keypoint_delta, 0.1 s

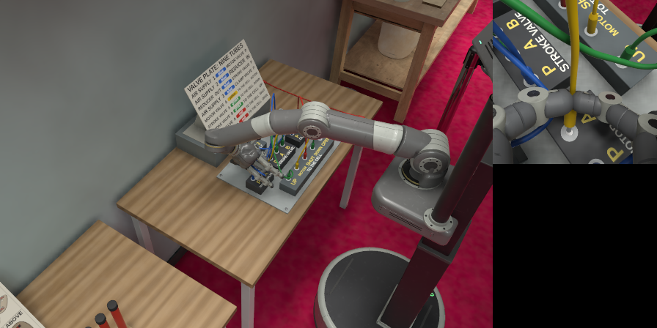R 90 1407 1286, 71 67 21, 28 0 -96, 0, tips 0 -13 160, 30 95 176, 0 6 162, -30 95 176. Base. Camera 2344, 0 74 67, 100 0 0

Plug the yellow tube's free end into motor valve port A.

R497512499502497501502497501t500520486i500499500m500470476r500499500 B500500500
